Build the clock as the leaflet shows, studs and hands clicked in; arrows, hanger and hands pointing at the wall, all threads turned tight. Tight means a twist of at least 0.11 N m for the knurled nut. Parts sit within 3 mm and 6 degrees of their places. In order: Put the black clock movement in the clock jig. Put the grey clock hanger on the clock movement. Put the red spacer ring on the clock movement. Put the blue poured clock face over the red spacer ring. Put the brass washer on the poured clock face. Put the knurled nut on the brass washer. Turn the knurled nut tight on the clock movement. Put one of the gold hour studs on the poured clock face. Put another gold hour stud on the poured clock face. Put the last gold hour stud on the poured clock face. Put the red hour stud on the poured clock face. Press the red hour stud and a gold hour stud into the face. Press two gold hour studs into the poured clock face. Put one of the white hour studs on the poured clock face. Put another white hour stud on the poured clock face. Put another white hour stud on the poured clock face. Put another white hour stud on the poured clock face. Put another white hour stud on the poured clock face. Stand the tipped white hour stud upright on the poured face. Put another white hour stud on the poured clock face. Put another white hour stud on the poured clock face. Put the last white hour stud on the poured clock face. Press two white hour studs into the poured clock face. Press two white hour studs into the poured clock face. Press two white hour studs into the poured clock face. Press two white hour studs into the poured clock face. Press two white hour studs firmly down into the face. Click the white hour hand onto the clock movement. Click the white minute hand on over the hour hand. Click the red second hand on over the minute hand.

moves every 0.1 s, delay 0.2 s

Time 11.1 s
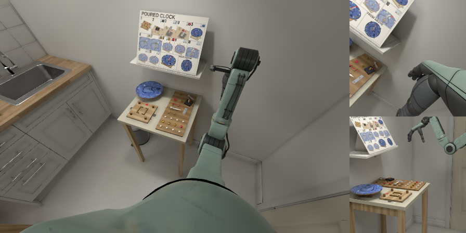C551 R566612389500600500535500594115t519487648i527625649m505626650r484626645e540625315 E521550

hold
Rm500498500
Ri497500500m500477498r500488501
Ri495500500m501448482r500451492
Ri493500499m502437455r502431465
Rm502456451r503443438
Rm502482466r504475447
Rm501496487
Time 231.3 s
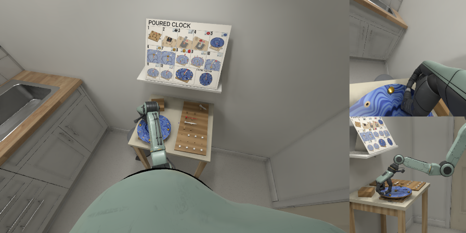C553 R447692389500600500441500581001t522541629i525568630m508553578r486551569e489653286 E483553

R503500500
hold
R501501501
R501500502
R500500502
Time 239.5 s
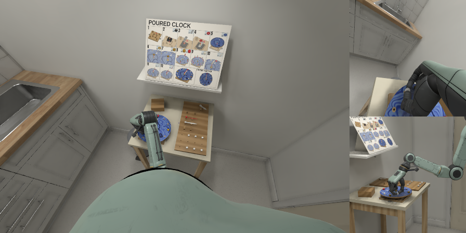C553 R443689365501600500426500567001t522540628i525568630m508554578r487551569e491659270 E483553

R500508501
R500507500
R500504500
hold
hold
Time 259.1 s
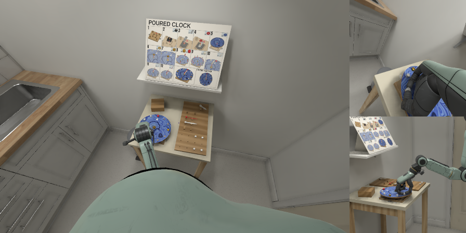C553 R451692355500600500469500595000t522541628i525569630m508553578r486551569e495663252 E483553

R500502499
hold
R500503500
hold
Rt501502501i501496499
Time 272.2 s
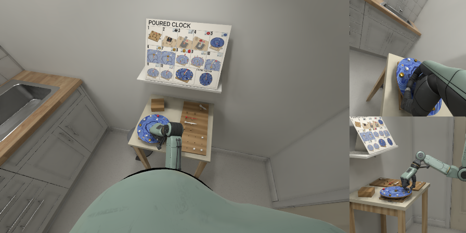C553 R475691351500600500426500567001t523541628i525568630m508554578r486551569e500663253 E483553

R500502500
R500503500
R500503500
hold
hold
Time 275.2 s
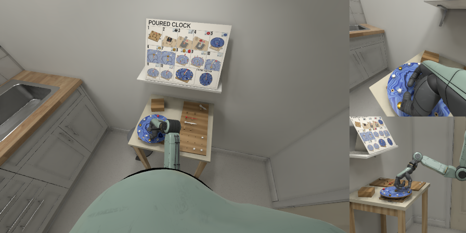C553 R462687358454587482481510598006t522538629i524575630m508552589r487548580e499662257 E483553

R500500500
hold
R499501500500499500500t500498500i500502500
R493506499500496500500
R487511498500492500500
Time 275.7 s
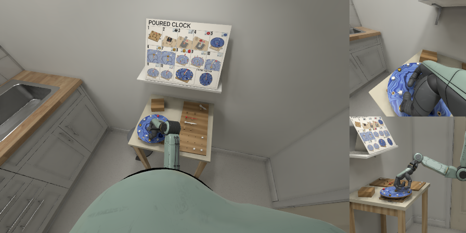C553 R461687358451585483485510598006t522538629i524575630m508552589r487548580e499662256 E483553

R488512498500494500500
R492511498
R496506498
hold
R500502499
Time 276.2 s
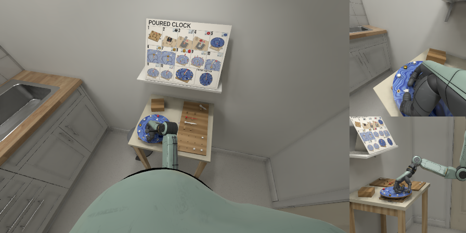C553 R456692357452585480477510597009t523536628i524577630m508552589r487548580e499662257 E483553

hold
Rt500501500i500499500
Rt499504500i500495500
hold
Ri500495500
Rt499502500i500495500
Ri500495500
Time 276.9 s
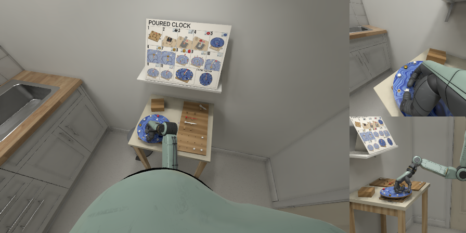C553 R456692357452585480477510597005t523539628i524573630m508552589r487548580e499662257 E483553

Rt499503500i500495500
Rt499504500i500495500
Rt499500500i500499500
Rt500502498i501498498m500500499r500500499
R500501500t500503498i501497498m500500496r500500496
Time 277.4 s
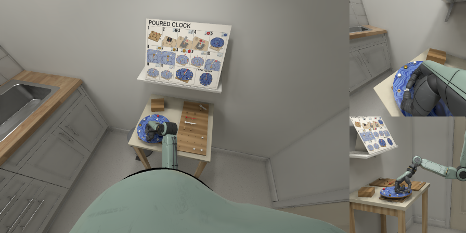C553 R456692357452585480478510597000t523541629i525567631m508552589r487548580e499662257 E483553

R500497500t500505498i501496498
R500492500500499499500m500500496r500500496
R499491500502498495500t500503499i500497499m500500496r500500497
R497494500505495489500m500500496r500501497
R495495498507492483500
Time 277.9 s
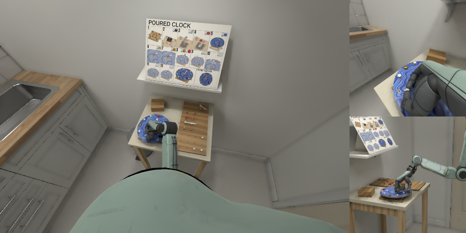C553 R456690357453586479477510597000t523541629i525567631m508553585r487548575e499662257 E483553

R494494498509490478500
R493495498510489476500
R492496498510489476500
R492497498512489476500
R493498497514490476500
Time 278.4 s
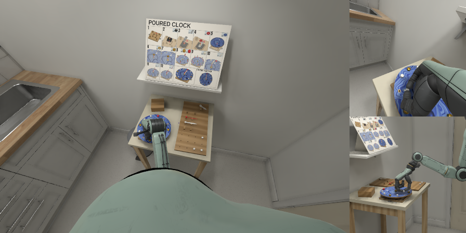C553 R455688357486598489465506594000t523541629i525567631m508553581r487549572e496662259 E483553

R494499496515490477500
R494501495515490478500
R494502496515490478500m500500501
R494503496515490477500
R494503496517491478500
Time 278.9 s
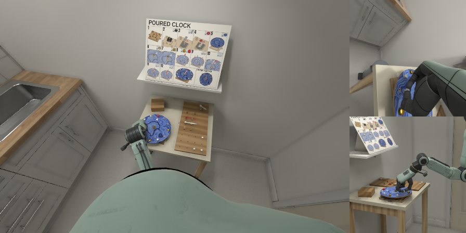C553 R453687356530594517449501586000t523541629i525567631m508553581r487549572e494663253 E483553

R495504496518491480500
R496504496517492482500
R497503497516493484500
R498502498511494489500
R499502499507496493500
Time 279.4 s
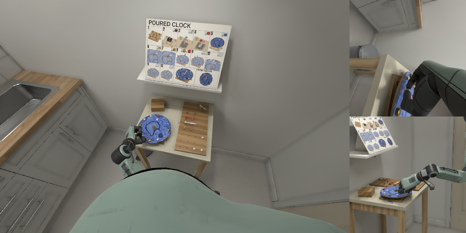C553 R451687356556565550435498576000t523541629i525567631m508553582r487549572e498663244 E483553

hold
hold
hold
R500503500
R500506500
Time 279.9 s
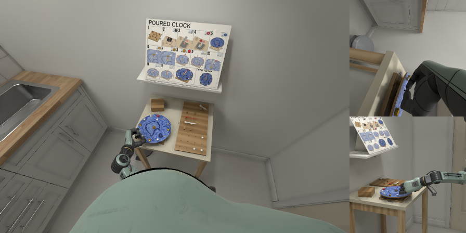C553 R451687355560552561430496572000t523541629i525567631m508553582r487549572e501663241 E483553

R500506501
R500505501
hold
hold
hold
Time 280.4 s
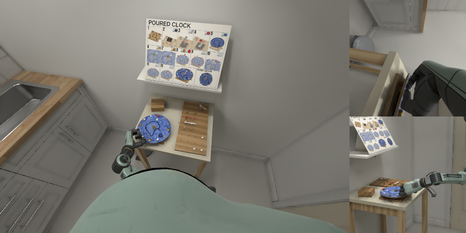C553 R451690356560552561430496572000t523541629i525567631m508553582r487549572e501663241 E483553

R501502500
hold
hold
Rt500501500i500499499
R500501500t500499500i500499500
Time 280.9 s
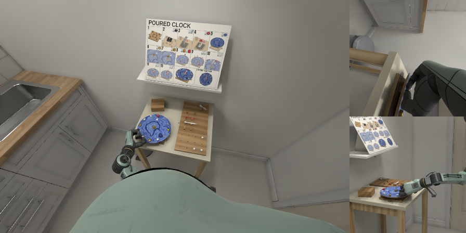C553 R451690356560552561430496572000t523541629i525567631m508553582r487549572e501663241 E483553

Ri500501500
Rt500499500
Rt500499500i500502500
Rt500498500
Rt500494500i499506500
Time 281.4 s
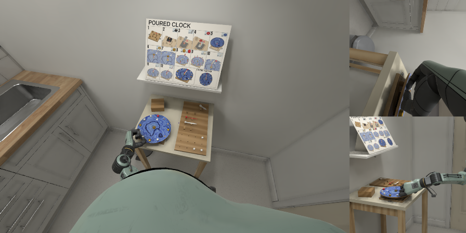C553 R451690356560552561430496572001t522540629i525567631m508553582r487549572e501663241 E483553

Rt500494500i498509500m500500503r500499503
R500500500i499509500m500499504r500499505
Rt501496501i500504500m500500506r500499505
Ri500499500r500500504
Ri500498500
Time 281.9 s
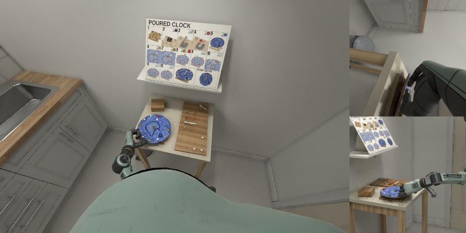C553 R451690356560552561430496572012t522534628i523578631m508552587r487548577e501663241 E483553

Rt501499500
Rm500500501
Rt500501500
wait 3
Rt501501500
R500499500
R500494500
R502490500499500501500t500501500
R508490499495500505500
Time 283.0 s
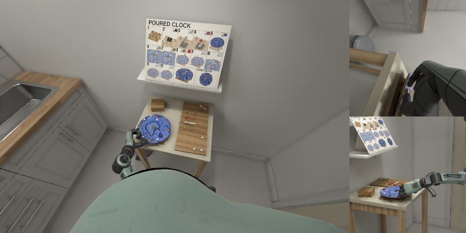C553 R451690356560552561430496572010t523534629i524576631m508552589r487548579e501663241 E483553

R515493498490500510500t499502500
R523494497487501513500
R529494497486501514500
R531494496486500514500t500501500
R534495495488500512500
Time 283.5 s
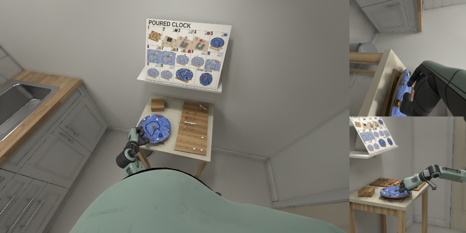C553 R457686355553567553431497572009t522536629i524576631m508552590r487548579e502663239 E483553

R536497494491500510500
R537499493492501509500
R538498494492501508500
R538498494492501507500
R537499494493501507500
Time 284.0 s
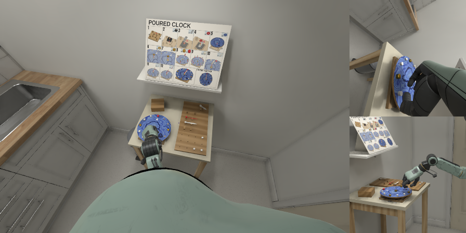C553 R475685351536586537431497573008t522537629i524576631m508552590r487548579e502663234 E483553

R538500494493500507500
R539500494492500507500
R539500494492501507500
R539500494492501507500
R541500494491501508500
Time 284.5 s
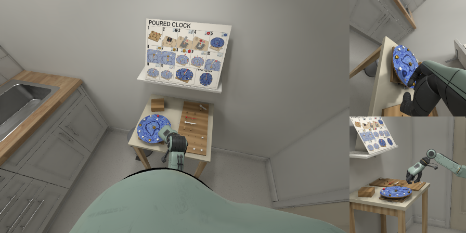C553 R496685348522594524432498573008t522537629i524576631m508552590r487548579e499663236 E483553

R544502493490501508500
R546504493490501508500
R547511493491500508500
R545517493492500506500
R533516494494501503500
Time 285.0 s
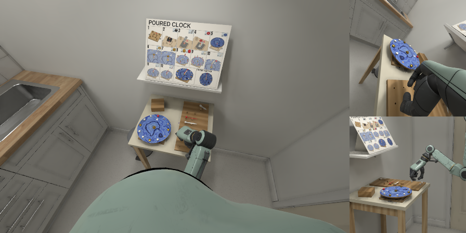C553 R519686343507599509433498574008t522537629i524576631m508552590r487548579e503663249 E483553

R518512496497501502500
R507506499
R501502500499500499500
hold
hold
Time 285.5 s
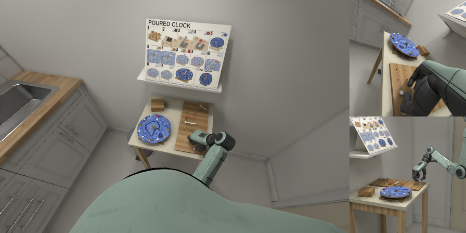C553 R533692340499600501433499574008t522537629i524576631m508552590r487548579e509662256 E483553

R498508499
R496517497
R497518497
R498514498
R500508500
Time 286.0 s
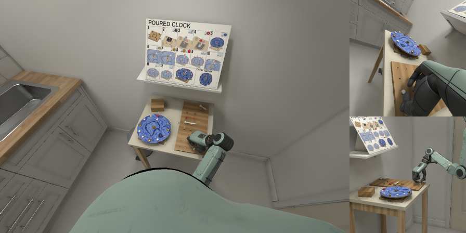C553 R532696340500600500433500574008t522537629i524576631m508552590r487548579e508662254 E483553

R500503500
hold
hold
Rt500502500i500497500
Rt500504500i500495500
hold
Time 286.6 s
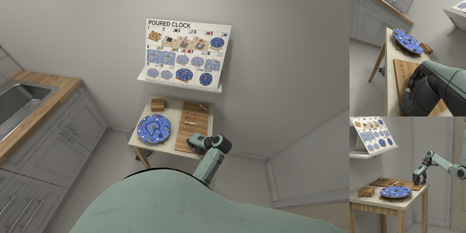C553 R532700340500600500433500574008t522537629i524575630m508552590r487548579e507662253 E483553

Ri500496501
Rt500498500i500496501
Ri500496501
Rt500501499i500500499
Rt501505498i501499499m500500497r500500498
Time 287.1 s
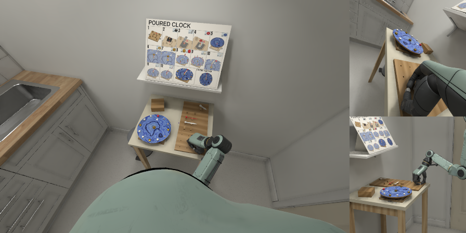C553 R532700340500600500433500574002t522539629i524569631m508552590r487548579e507662253 E483553

R500498500i500499499m500499496r500500496
R500493500i500497499
R494488503i500497499m500500496r500500497
R482484508t500502500i500498499m500500496r500500497
R467482514r500501497
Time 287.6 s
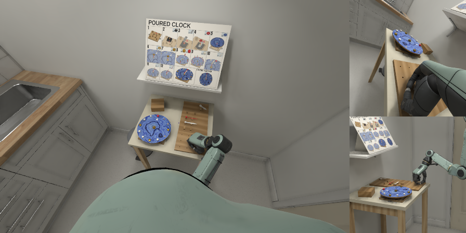C553 R532698340500600500433500574000t522541628i524568630m508551586r487549576e507662253 E483553

R454481519m500501498
R446485522r500501500
R442492524
R442497524
R445499522t500503499i500497499r500500499
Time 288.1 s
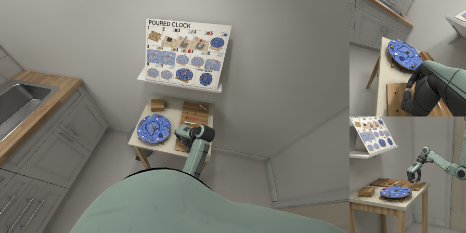C553 R509689349501600499433501574001t522541629i524568630m508553581r487550573e505662255 E483553

R455500518m500500499
R470500512t501504499i501496499m500500498r500501498
R484500507r500501498
hold
Rt500503499
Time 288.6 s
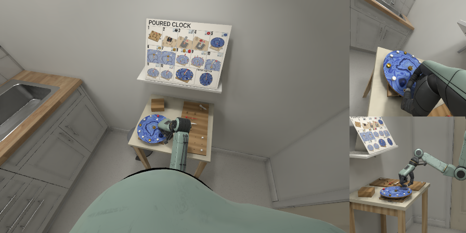C553 R486689357501600499433501574000t522541629i525568631m508553580r487550571e501662259 E483553

Rt500502499i500498499m500500501r500499501
Rm500500502r500499502
R500502500
R499505500
R499507500
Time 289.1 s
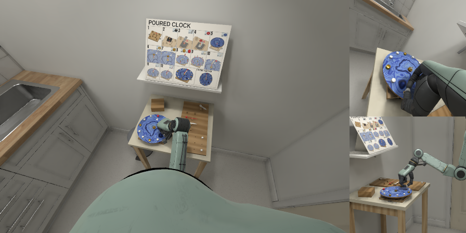C553 R485689358500600500433500574001t522541629i525568631m508553581r487550572e501662259 E483553

R500508500
R500506499
hold
hold
hold
